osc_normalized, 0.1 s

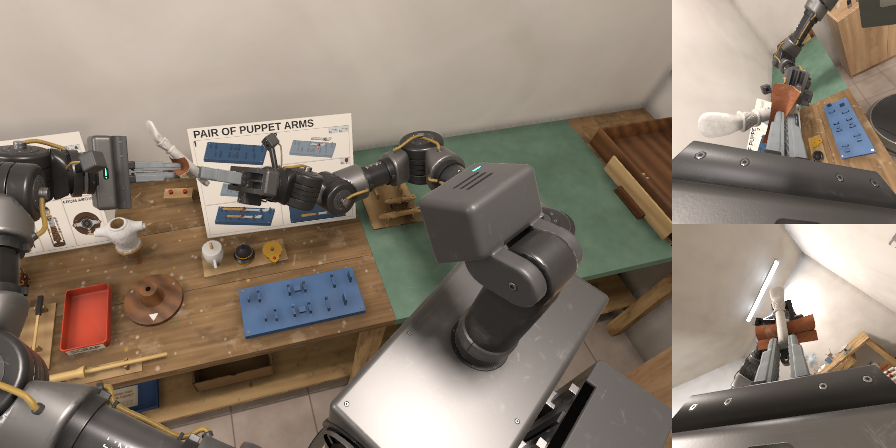R 573 24 453, 38 77 51, 82 -3 -57, 14. L 592 68 477, -30 -88 -38, -49 48 -72, 2. Base. Camera 48 292 1047, 38 -47 -80, -73 -68 5

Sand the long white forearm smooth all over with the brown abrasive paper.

[0.000, 0.000, 0.000, 0.000, 0.000, 0.000, 1.00, -0.002, 0.002, 0.002, 0.000, 0.000, 0.000, 0.90, 0.000, 0.000, 0.000]
